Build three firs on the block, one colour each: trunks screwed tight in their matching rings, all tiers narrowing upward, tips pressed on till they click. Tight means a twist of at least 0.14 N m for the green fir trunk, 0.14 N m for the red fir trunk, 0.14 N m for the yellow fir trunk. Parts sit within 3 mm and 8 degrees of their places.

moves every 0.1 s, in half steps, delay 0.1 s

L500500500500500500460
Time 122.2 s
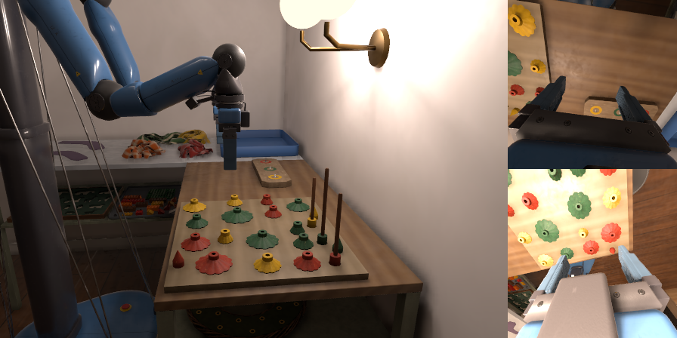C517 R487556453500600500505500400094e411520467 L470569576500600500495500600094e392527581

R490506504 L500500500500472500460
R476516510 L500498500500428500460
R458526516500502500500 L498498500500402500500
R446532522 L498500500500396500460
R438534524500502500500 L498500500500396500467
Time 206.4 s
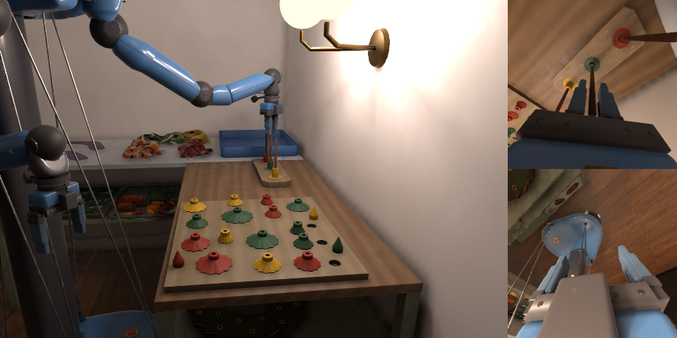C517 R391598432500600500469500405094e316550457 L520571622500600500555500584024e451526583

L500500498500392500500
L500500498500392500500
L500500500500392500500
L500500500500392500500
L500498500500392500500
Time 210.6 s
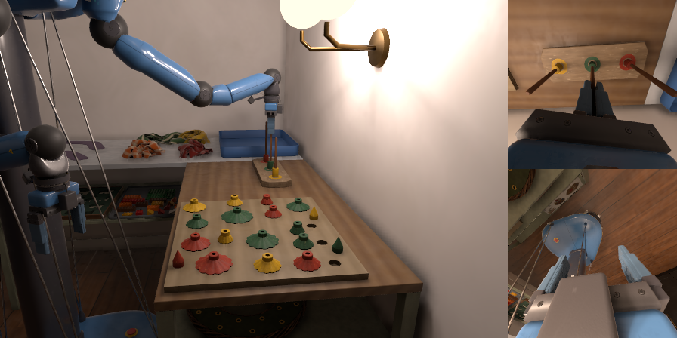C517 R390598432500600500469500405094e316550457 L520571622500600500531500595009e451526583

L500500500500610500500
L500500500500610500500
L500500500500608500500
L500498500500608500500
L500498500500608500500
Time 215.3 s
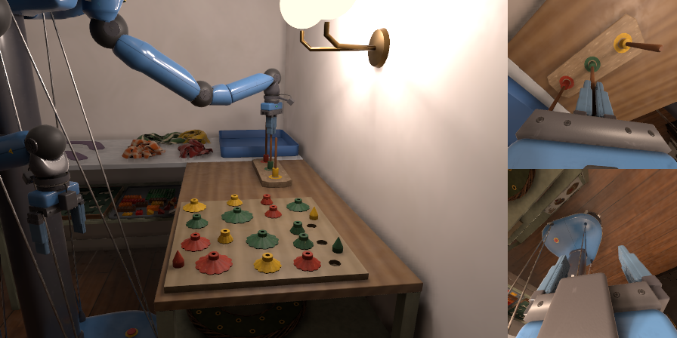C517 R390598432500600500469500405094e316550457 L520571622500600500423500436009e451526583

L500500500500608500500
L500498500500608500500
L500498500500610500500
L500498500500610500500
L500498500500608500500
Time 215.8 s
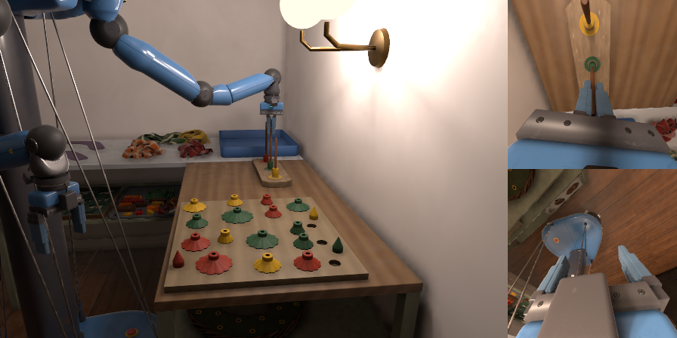C517 R391598432500600500469500405094e316551457 L520571622500600500406500534009e451526583

L500498500500608500500
L500498500500608500500
L500498500500608500500
L500498500500608500500
L500498500500610500500
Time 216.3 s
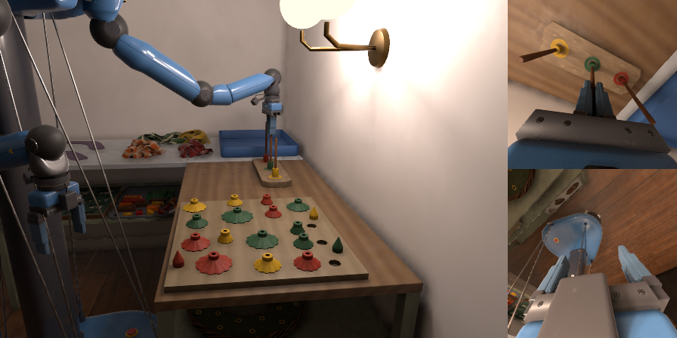C517 R391598432500600500469500405094e316550457 L520571622500600500480500598009e451526583

L500498500500610500500
L500498500500608500500
L500498500500608500500
L500498500500608500500
L498498500500610500500
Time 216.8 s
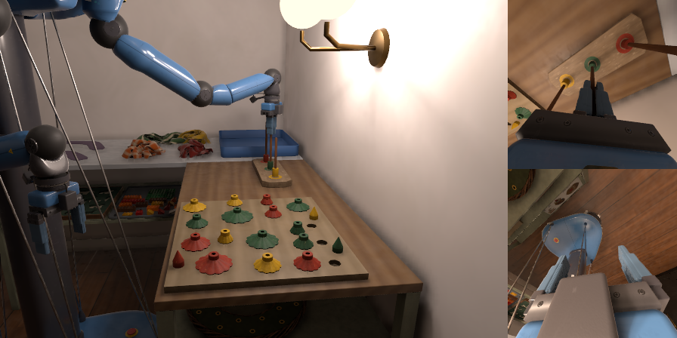C517 R391598432500600500469500405094e316550457 L520571622500600500574500567009e451526583

L498498500500610500500
L500498500500608500500
L500498500500608500500
L500498500500602500500
L500498500500564500500
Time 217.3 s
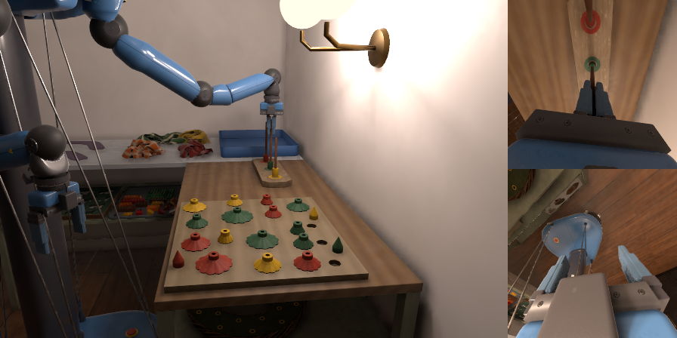C517 R391598432500600500469500405094e316550457 L520571622500600500596500472009e451526583

hold
hold
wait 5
L498498500500500500515
hold
hold
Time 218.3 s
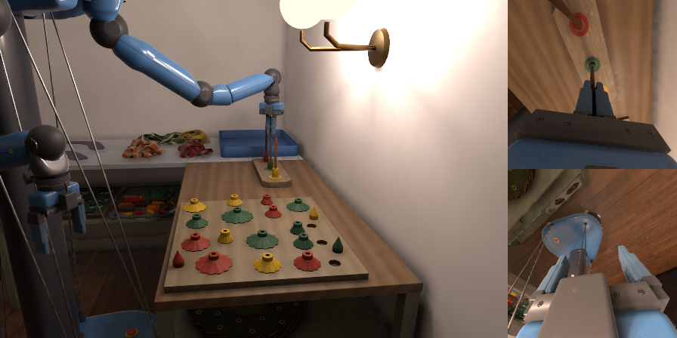C517 R391598432500600500469500405094e316550457 L520571622500600500593500463009e451526583

hold
hold
hold
L500500500500476500500
L500500500500432500500
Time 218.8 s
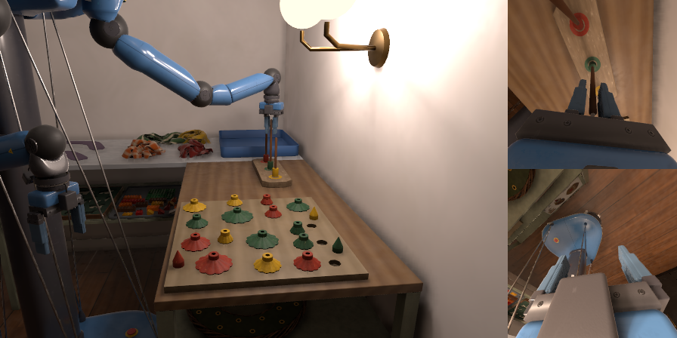C517 R391598432500600500469500405094e316550457 L519571622500600500595500470024e451526583

L500498498500402500500
L500498498500394500500
L500500500500392500500
L500500500500392500500
L500500500500392500500
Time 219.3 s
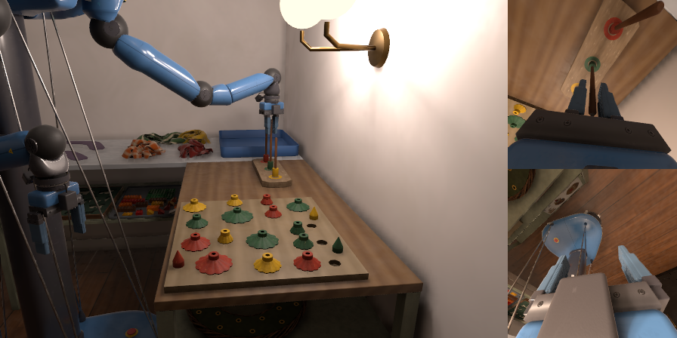C517 R390598432500600500469500405094e316550457 L520571622500600500578500563024e451526583

L500500500500392500500
L500498500500392500500
L500498500500392500500
L498500500500392500500
L498500500500392500500
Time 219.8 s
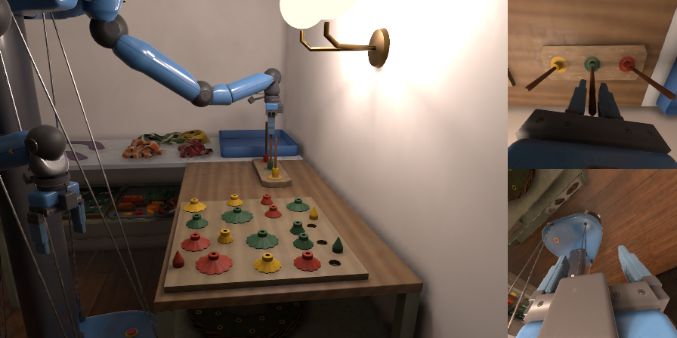C517 R391598432500600500469500405094e316550457 L520571622500600500485500599024e451526583

L500500500500394500500
L500498500500392500500
L500498500500392500500
L500500500500392500500
L500500500500392500500
